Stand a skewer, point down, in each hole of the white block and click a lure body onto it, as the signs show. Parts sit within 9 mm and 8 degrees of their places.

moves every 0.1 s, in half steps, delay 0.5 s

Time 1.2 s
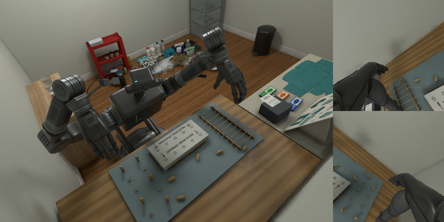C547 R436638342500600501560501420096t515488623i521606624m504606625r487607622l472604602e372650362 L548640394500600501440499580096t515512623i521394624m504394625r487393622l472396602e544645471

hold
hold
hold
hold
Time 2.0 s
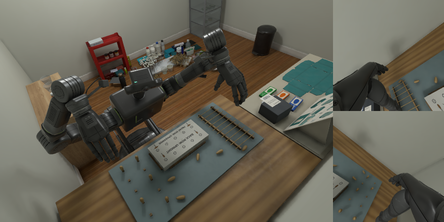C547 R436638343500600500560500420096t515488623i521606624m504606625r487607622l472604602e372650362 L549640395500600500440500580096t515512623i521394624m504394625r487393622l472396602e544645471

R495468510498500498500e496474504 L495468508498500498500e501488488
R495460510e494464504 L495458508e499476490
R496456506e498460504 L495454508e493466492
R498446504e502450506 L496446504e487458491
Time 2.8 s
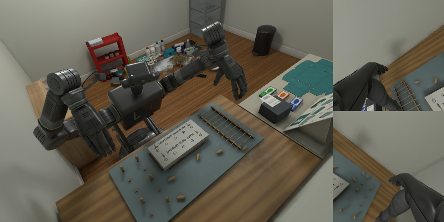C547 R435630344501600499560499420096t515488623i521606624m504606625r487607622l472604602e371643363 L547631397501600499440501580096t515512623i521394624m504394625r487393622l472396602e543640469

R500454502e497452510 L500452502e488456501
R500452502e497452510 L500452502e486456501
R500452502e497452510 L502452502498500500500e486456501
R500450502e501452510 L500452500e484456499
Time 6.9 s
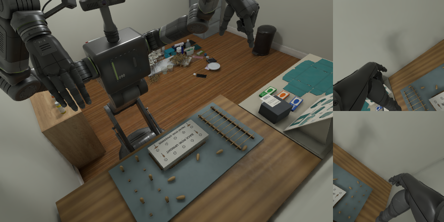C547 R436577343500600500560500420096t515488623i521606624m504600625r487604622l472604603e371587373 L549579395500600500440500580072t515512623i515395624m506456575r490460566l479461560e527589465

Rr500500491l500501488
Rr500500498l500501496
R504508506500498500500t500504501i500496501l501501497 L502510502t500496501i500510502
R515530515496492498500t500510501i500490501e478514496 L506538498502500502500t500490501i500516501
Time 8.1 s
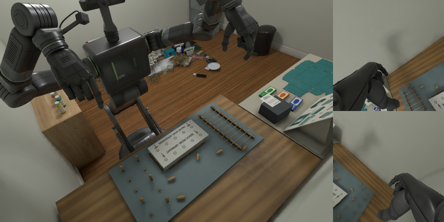C547 R444592347503600494570493429046t515504624i516586621m506544574r490540566l479539559e365595369 L551597393498600502440497580044t515496624i515418616m506456575r491460566l479461560e535604466

R548594530489474493500t500505499 L517612487504500504500t501491499i500501500
R548594530489474493500 L517614487504502504500t500498498i501505498m500500499r500500499l500500499
R546594531487474493500e499540492 L519612487504502504500t500505500i500501500m501500500l500499500
R546594531488474495500t500500499i501497499r500500499 L517612489t500501500i500502500m501500500l500500501e505554514
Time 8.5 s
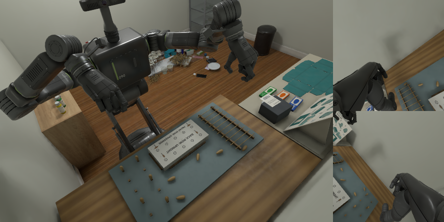C547 R454611353509599486582484445026t517518607i517573608m506544574r490540566l479539559e361606366 L555620390496600505440494580023t516482607i517431608m506456575r491460566l479461560e541620468

R542586531488476495500t500498500i500499500 L517612489502500502500t501497501i500500501m500500501l500500501
R534568526492482495500t500499500i500498499 L517612489502500502500
R523546516494488494500t500501500i499501500 L517612487504500504500t500497500i500502500m499500500
R515528509498492496500t500502500i500501500 L517612487t501490496i502511495m500500498r499500498l500500498
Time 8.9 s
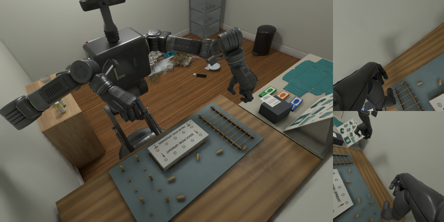C547 R464630358517597480589477461020t517522606i517571608m506544574r490540566l479539559e361615364 L558644387494600508441490580016t517476606i518434607m506457574r491460566l479461559e543634470

R506514506498496498500 L517612487502500502500t500499500i500501500m500500499r499500500l500500499
R502504504500498500500 L517612487504500502500i499497501r500500501
L515610487504500502500t500504502m500500501l500500501
R498496500 L513606489502500502500
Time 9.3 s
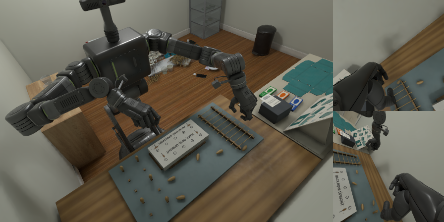C547 R472645363523595477593471475020t516521606i517569607m506544574r490540566l479539559e362622362 L562667384492599510441487580013t517473607i518435608m506457575r491460566l479461560e542644472

L511596491
L508576497500500500500
L502554500e492514495
L500530502
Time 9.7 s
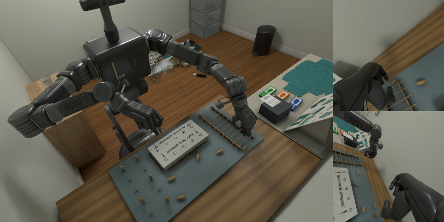C547 R473647363524594477593471478019t516523606i517570607m506544574r490540566l479539559e363623362 L566690381490599513441484579011t517472606i518435607m506457574r490460566l478461559e539653470

L500514502
hold
hold
hold
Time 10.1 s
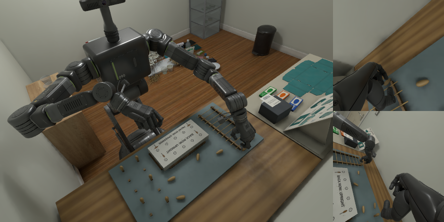C547 R473647363524594477593471478019t516523606i517570607m506544574r490540566l479539559e363623362 L567707380490598514442482579012t518472607i517435608m506457574r490460566l478461560e536659468

hold
hold
R498496504 L498494502
hold
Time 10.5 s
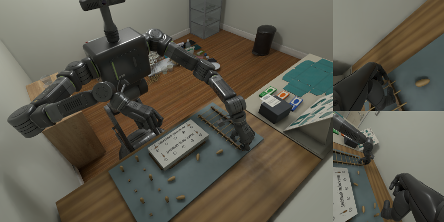C547 R472647363524594477593471478019t516523606i517570607m506544574r490540566l479539559e363623362 L567709380490599514442483579012t518472607i517435608m506457574r490460566l478461560e535659468

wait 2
L498510500500498500500t500495500i501504500
L498524496t500496499i501503499
L496532496t501488495i502511495m500500498r500500498l501500498
L498530498t500498500i500502500m500500501r499500500l501500500
L498520502t501495498i501506498m500500499r500500499l500500499
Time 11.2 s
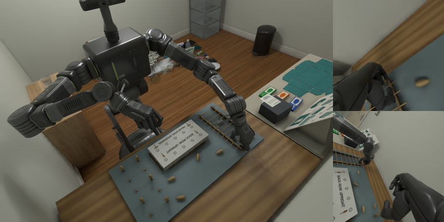C547 R472647363524594477593471478019t516523606i517570607m506544574r490540566l479539559e362623362 L567709380490599514442483579012t518472607i517435608m506457574r490460566l478461560e536659468

R500496504 L500506502500500500500t499505502i499497503m500500501r500500501l500500501
Lt500500499i500502500
Lt499503502i499497502
hold
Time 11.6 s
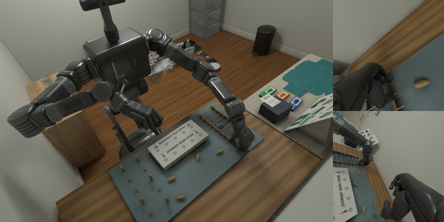C547 R472647363524594477593471478019t516523606i517570607m506544574r490540566l479539559e362623362 L567714379490598514441483579000t518463604i519442605m506457573r490460565l479461559e534661467

Lt499497501i500504501
Lt500495500i501504500
Li500505500
Li500505500
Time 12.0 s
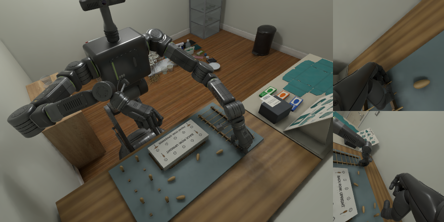C547 R472646363524594477593471478019t516523606i517570607m506544574r490540566l479539559e363623362 L567715379489598514441482579003t518466606i518441607m506457574r490460566l479461560e533661466

Li500505500
Lt500499501
Lt500497500i500500499
R498498502 Lt500496500
L498494504t500499499i500503499
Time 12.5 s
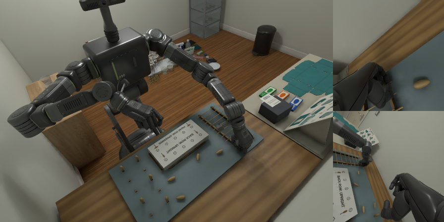C547 R472646363524594477593471478019t516523606i517570607m506544574r490540566l479539559e363623362 L567715379489598514441482579000t518461606i519446608m506457574r490460566l479461560e533661466

L498490502t500498498i501506497m500500497r500500497l500500498
L500484502l501500497
L500480502i501505497m500500497r500500497
L500476502m500500497r500500497l501499497
